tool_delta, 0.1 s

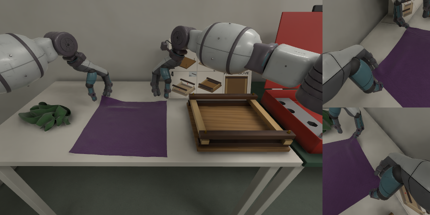R 1 361 619, -1 92 -38, -59 30 75, 55, tips 21 22 154, 30 94 155, 6 101 154. L -282 371 621, 0 98 -20, -47 -18 -86, 52, tips 21 -21 153, 30 -94 154, 6 -94 155. Base. Head 0 35. Camera 432, 0 58 81, 100 0 0

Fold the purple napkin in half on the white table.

R519476510491497515497t500500500i500500500m499494500 L519532495505499487499t500500500m500500500 B500500500 E500500
